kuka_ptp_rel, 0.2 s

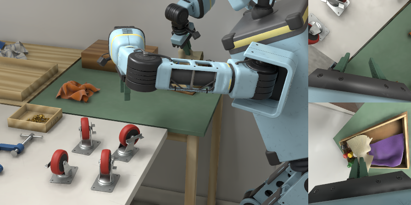R joints 142 41 -120 111 99 -99 76, 445 -299 992, -11 -45 -89, 21 86 -46, 3. L joints 123 34 -95 95 96 -89 -83, 528 156 983, 1 0 -100, 59 -81 1, 58. Torso joints 420. Base. Camera -161 1634 1748, 33 -84 -44, -93 -37 1

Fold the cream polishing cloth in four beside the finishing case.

R: PTP_REL {A1 -0.06, A2 -0.09, A3 0.01, A4 0.00, A5 0.00, A6 0.05, A7 0.10}
R: GRIP(0.0)
